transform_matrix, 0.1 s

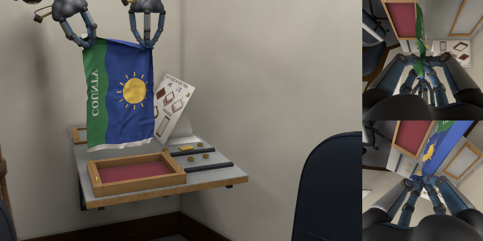R 418 -472 479, 0 1 -100, 93 36 0, 0, tips 0 -5 178, 12 0 179, 5 12 177, -11 2 180. L 289 -295 478, 26 -34 -90, 18 94 -30, 4, tips 0 12 175, 10 -1 173, 1 -12 174, -10 2 174. Base. Camera -886 -980 587, 92 26 -29, 28 -96 1
right matrix: -0.361 0.933 -0.003 0.418 0.932 0.361 0.006 -0.472 0.007 0.000 -1.000 0.479; gripper: 0.000; thumb: 0.000 -0.005 0.178; index: 0.012 0.000 0.179; middle: 0.005 0.012 0.177; ring: -0.011 0.002 0.180
left matrix: -0.948 0.184 0.260 0.289 0.089 0.937 -0.337 -0.295 -0.305 -0.296 -0.905 0.478; gripper: 0.004; thumb: 0.000 0.012 0.175; index: 0.010 -0.001 0.173; middle: 0.001 -0.012 0.174; ring: -0.010 0.002 0.174
base: 0.000 0.000 0.000

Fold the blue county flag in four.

right matrix: -0.361 0.932 -0.001 0.419 0.932 0.361 0.004 -0.472 0.004 0.000 -1.000 0.479; thumb: 0.000 0.018 0.163; index: -0.021 0.000 0.155; middle: 0.000 -0.015 0.158; ring: 0.024 0.000 0.154
left matrix: -0.948 0.185 0.258 0.288 0.090 0.937 -0.339 -0.294 -0.304 -0.298 -0.905 0.479; gripper: 0.000; thumb: 0.000 -0.001 0.166; index: -0.009 0.000 0.160; middle: 0.000 0.008 0.160; ring: 0.009 0.000 0.160
base: 0.000 0.000 -0.001
